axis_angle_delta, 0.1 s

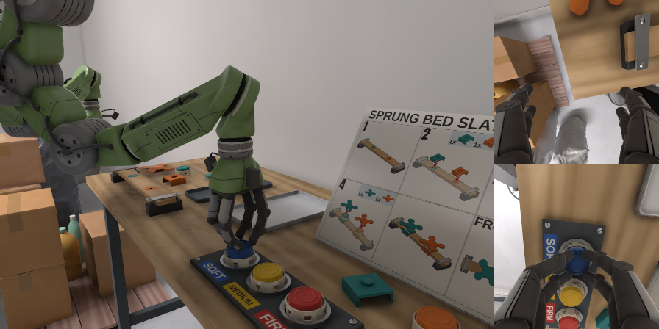R 242 -481 59, 0 0 -100, 99 -11 0, 11, tips 19 -11 147, 18 16 147, -18 16 147, -18 -16 146. L 379 379 88, 0 0 -100, -47 -88 0, 126, tips 18 74 147, 18 -74 147, -18 -74 147, -18 74 147. Base. Camera -193 -935 347, 69 68 -24, 69 -72 -3

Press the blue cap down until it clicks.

right position: 0.0 -0.1 -0.8; gripper: 0.2; thumb: 0.0 0.6 0.0; index: 0.0 -0.5 0.0; middle: 0.0 -0.5 0.0; ring: 0.0 0.5 0.0
left position: 0.0 0.0 0.0
base: 0.0 0.0 0.0
